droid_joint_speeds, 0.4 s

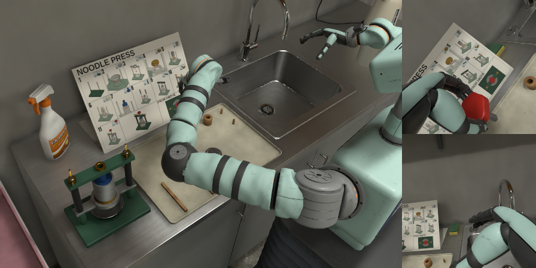R joints -15 92 36 136 -115 51 -98, 396 -274 344, 34 73 -60, 92 -40 3, 81, tips 13 -10 103, 18 89 104, 3 90 105. L joints 74 44 -54 93 83 -91 73, 570 95 210, 1 0 -100, -97 25 -1, 43, tips 12 -12 104, 19 -67 106, 4 -68 105. Torso joints 340. Base. Camera -88 759 996, 47 -53 -71, -69 -72 8

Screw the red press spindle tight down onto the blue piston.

[0.00, 0.00, 0.00, 0.00, 0.00, 0.00, 0.00, 0.00, 0.000, 0.000, 0.000, 0.000, 0.000, 0.000, 0.000, 0.000, 0.000, 0.01, 0.56, 0.07, 0.32, 0.28, -0.30, 0.48, 0.65, 0.000, 0.000, 0.000, 0.000, 0.000, 0.000, 0.000, 0.000, 0.000, 0.000, 0.000, 0.000, 0.000]
